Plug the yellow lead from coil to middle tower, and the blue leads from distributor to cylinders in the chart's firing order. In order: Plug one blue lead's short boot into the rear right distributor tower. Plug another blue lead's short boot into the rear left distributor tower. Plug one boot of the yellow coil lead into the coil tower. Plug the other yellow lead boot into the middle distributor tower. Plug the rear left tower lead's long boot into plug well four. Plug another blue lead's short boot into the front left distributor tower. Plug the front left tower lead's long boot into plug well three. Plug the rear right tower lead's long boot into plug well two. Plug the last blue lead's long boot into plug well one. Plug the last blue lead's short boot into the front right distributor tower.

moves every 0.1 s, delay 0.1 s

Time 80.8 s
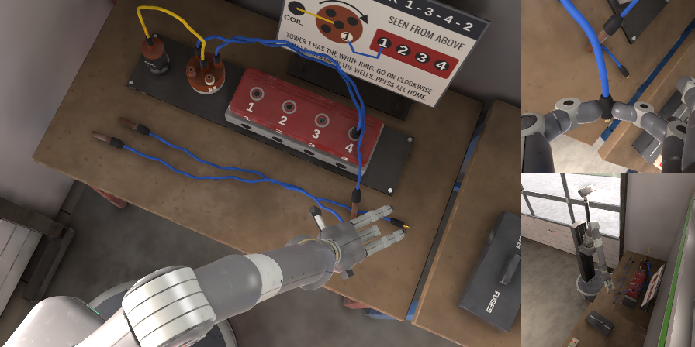C577 R554841297549582529578443527010t500481656i530594676m500514660r470595677e467703255

R463496540513509503500
R463496539513508504500
R463496538513507504500
R463495538513507505500
R462495539514507506500
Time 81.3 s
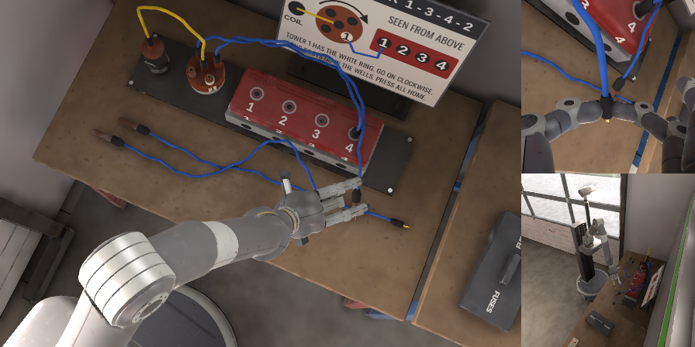C577 R533839318549577541584446499010t500481656i530594676m500514660r470595677e454701262

R462494538514506506500e484498508
R462494536514506506500e483498508
R460493536515506506500e486499506
R459494535514506506500e487499506
R459494534514505505500
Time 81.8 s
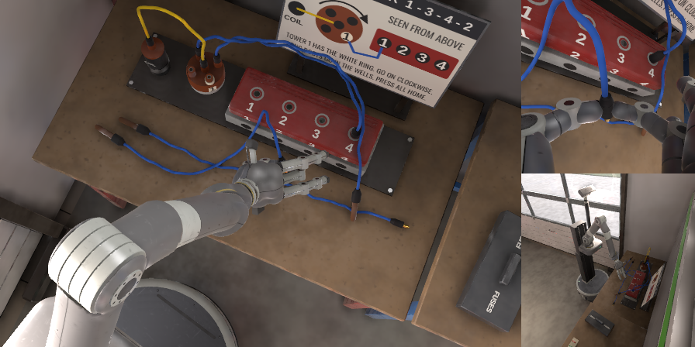C577 R513835337546571553588459477010t500481656i530594676m500514660r470595677e447700265

R458494533514504505500
R458494533513504505500
R459493534513504505500
R460493536514504505500
R462492537514503504500
